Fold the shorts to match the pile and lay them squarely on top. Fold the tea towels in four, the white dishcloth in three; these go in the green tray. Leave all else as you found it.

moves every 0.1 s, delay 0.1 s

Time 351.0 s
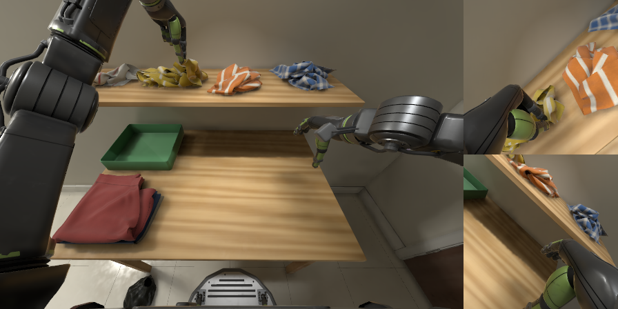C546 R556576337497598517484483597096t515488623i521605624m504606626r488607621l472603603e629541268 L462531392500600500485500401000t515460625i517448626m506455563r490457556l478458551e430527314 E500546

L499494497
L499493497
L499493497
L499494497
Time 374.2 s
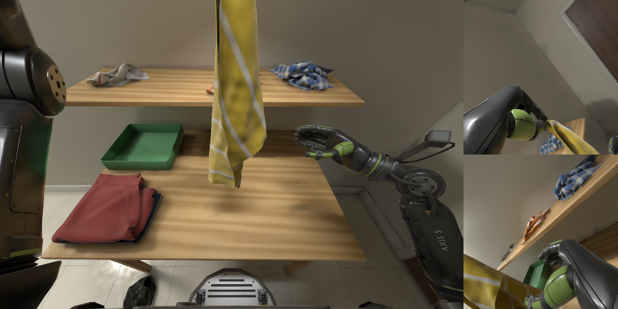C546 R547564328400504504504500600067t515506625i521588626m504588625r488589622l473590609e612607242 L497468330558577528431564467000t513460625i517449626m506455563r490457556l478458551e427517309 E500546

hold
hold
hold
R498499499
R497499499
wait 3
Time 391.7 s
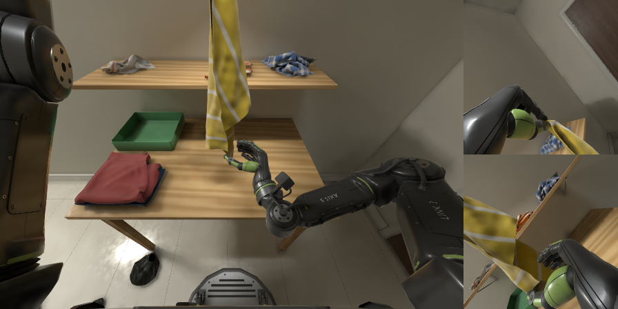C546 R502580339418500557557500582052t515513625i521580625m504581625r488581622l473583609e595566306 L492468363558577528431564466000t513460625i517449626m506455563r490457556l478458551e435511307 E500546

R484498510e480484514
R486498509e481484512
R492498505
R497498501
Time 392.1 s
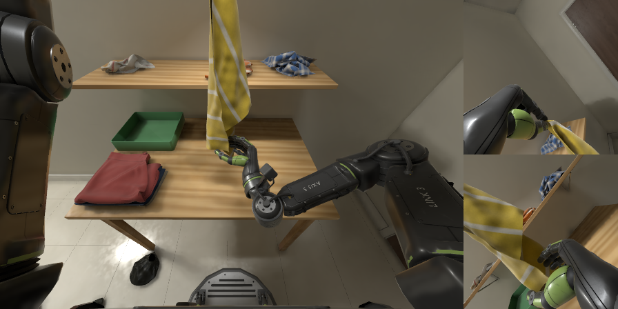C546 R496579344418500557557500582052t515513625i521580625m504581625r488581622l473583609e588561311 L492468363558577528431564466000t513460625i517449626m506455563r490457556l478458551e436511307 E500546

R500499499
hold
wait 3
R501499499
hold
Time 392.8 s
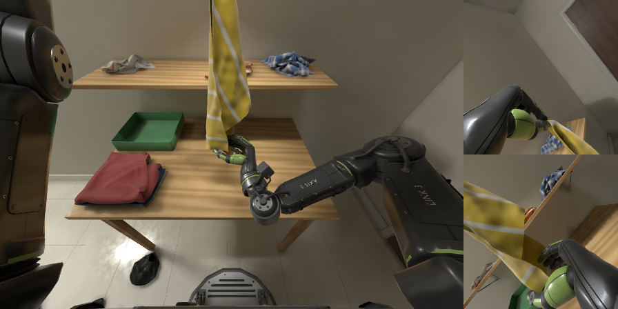C546 R496580344418500557557500582052t515513625i521580625m504581625r488581622l473583609e588561311 L492468363558577528431564466000t513460625i517449626m506455563r490457556l478458551e435511307 E500546

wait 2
Rt500502500i500498500m500498501r500498500l500497500
Rt500505500i500495500m500496500r500495500l500494500
Rm500495500
Rt500505500i500495500m500495500r500495500l500494500
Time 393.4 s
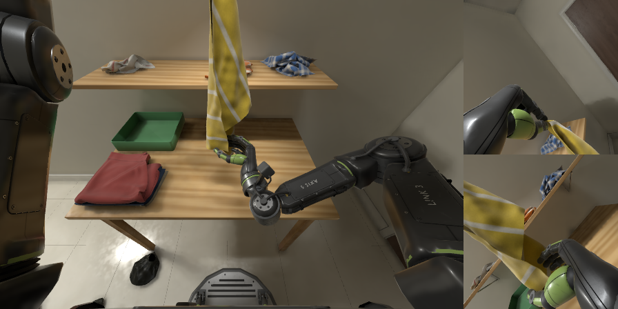C546 R496580344418500557557500582045t515517625i521576625m504577625r488577622l473578609e588561311 L492468363558577528431564466000t513460625i517449626m506455563r490457556l478458551e435511307 E500546

Rt500504500i500495500m500495500r500495500l500494500
Rt500504500i500495500m500495500r500495500l500495500
Rt500504500i500495500m500495500r499495500l500495500
Rt500505500i500495500m500495500r499495500l500495500
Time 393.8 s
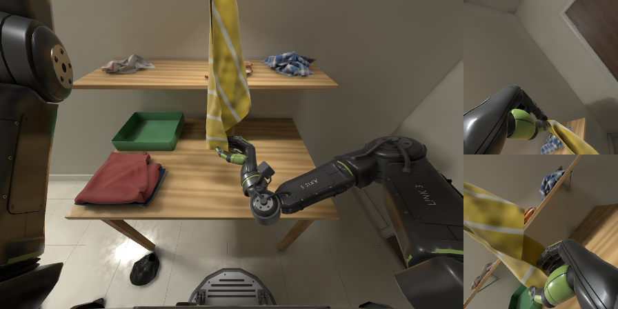C546 R496580344418500557557500582034t515522625i521571625m504571625r488572622l473572609e588561311 L492468363558577528431564466000t513460625i517449626m506455563r490457556l478458551e435511307 E500546

Rt500505500i500495500m500495500r500495500l500495500
Rt500505500i500495500m500495500r500495500l500495500
Rt500505500i500495500m500495500r500495500l500495500
Rt500505500i500495500m500495500r500495500l500495500
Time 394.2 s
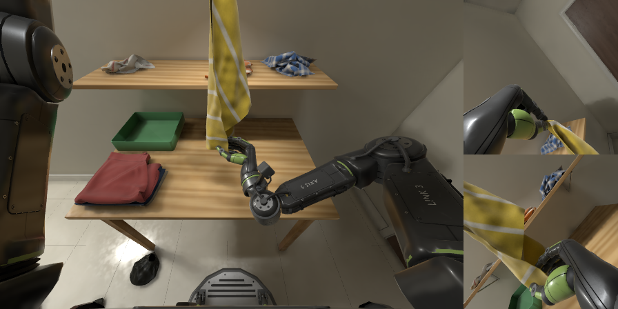C546 R496580344418500557557500582022t515527625i521564625m504565625r487565622l472565609e588561311 L492468363558577528431564466000t513460625i517449626m506455563r490457556l478458551e435511307 E500546

Rt500505500i500495500m500495500r500495500l500495500
Rt500505500i500495500m500495500r500495500l500495500
Rt500505500i500495500m500495500r500495500l500495500
Rt500506500i500494500m500495500r500495500l500495500
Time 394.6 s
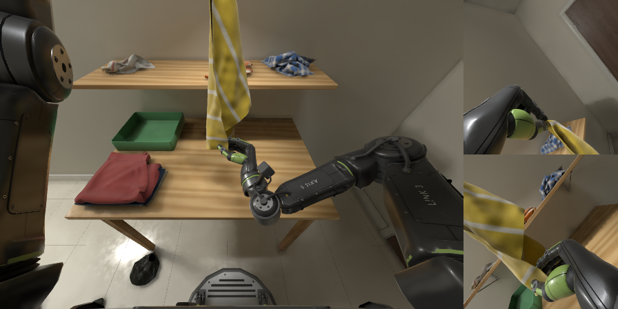C546 R496580344418500557557500582010t515533625i521558626m504559625r487559622l472559609e588561311 L492468363558577528431564466000t513460625i517449626m506455563r490457556l478458551e435511307 E500546

Rt500506500i500494500m500495500r500495500l500495500
Rt500506500i500494500m500495500r500494500l500496500
Rt500506500m500495500r500495500
Rt500507498i500495498m500498499r500493500l501495500
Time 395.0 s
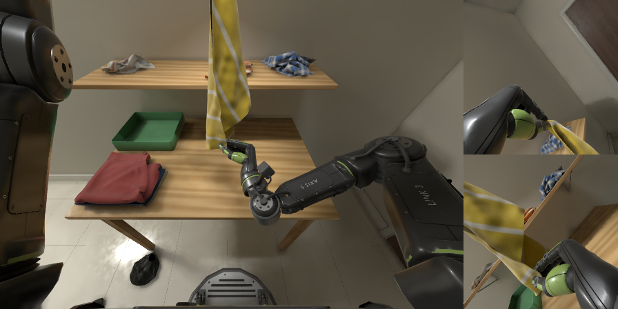C546 R496580344418500557557500582000t515538625i521553626m504553626r487552622l472554609e588561311 L492468363558577528431564466000t513460625i517449626m506455563r490457556l478458551e435511307 E500546

Rt501517494i499489496m500495498
Rt502526489i499484494m500493496
Rt502526489
Rm501493497l500499500
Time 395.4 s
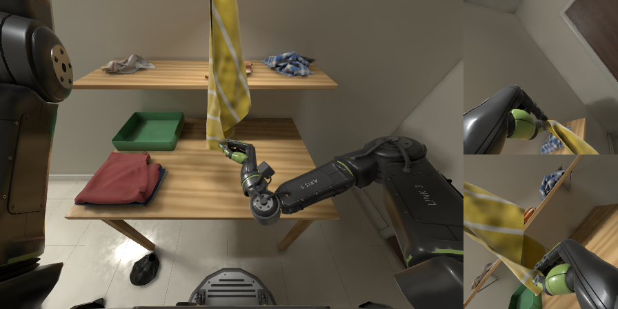C546 R496580344418500557557500582000t514541624i524551626m503552625r487547622l473549609e588561311 L492468363558577528431564466000t513460625i517449626m506455563r490457556l478458551e435511307 E500546

Ri496486494m501492497
hold
hold
hold
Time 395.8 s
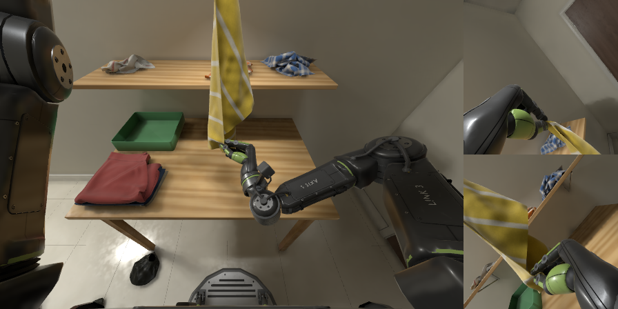C546 R496579344418500557557500582000t513542624i524549625m503552626r487547622l473549609e588561311 L492468363558577528431564466000t513460625i517449626m506455563r490457556l478458551e435511307 E500546

Rt504524490
hold
hold
Ri495487494
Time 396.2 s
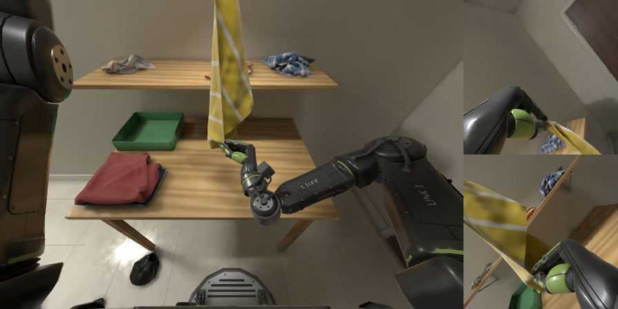C546 R496579344418500557557500582000t514543624i525550626m503552626r487547622l473549609e588561311 L492468363558577528431564466000t513460625i517449626m506455563r490457556l478458551e435511307 E500546

hold
hold
Ri497485494
hold
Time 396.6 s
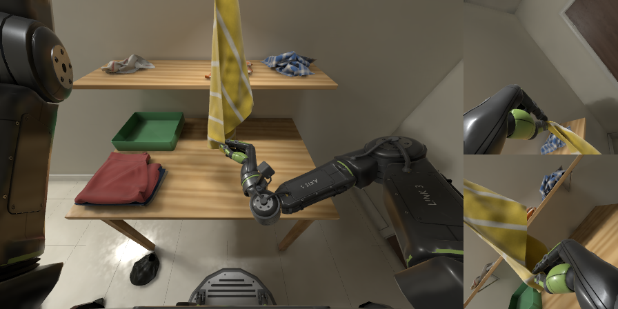C546 R496579344418500557557500582000t512543624i521551626m503552626r487547622l473549609e588561311 L492468363558577528431564466000t513460625i517449626m506455563r490457556l478458551e435511307 E500546

hold
hold
Rm502492496
hold
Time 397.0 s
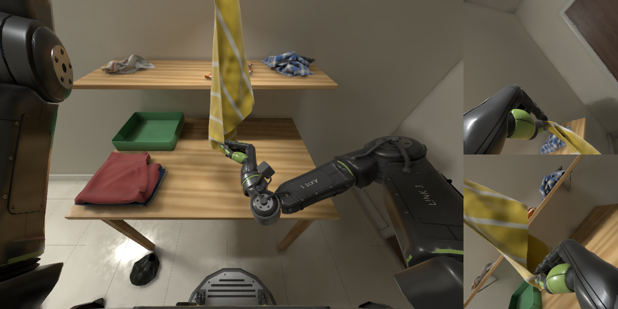C546 R496579344418500557557500582000t511543624i518551626m503552626r487547622l473549609e588561311 L492468363558577528431564466000t512460625i517449626m506455563r490457556l478458551e435511307 E500546

hold
hold
hold
hold
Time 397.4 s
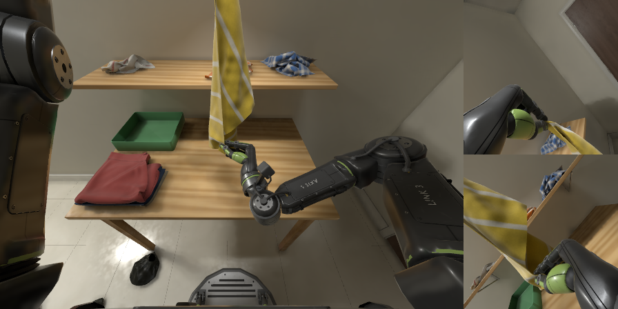C546 R496579344418500557557500582000t511543624i518551626m504553626r487547622l473549609e588561311 L492468363558577528431564466000t512460625i517449626m506455563r490457556l478458551e435511307 E500546

hold
hold
hold
hold
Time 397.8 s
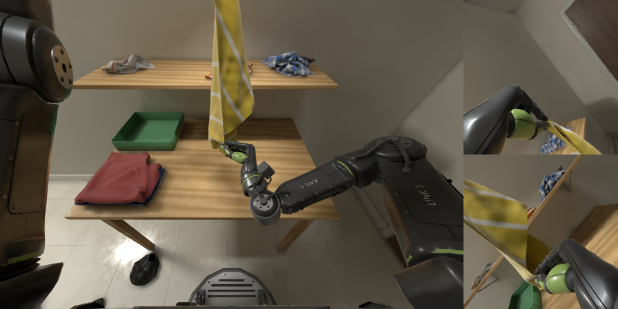C546 R496579344418500557557500582000t511543624i518551626m504553626r487547622l473549609e588561311 L492468363558577528431564466000t512460625i517449626m506455563r490457556l478458551e435511307 E500546

hold
hold
hold
hold
hold
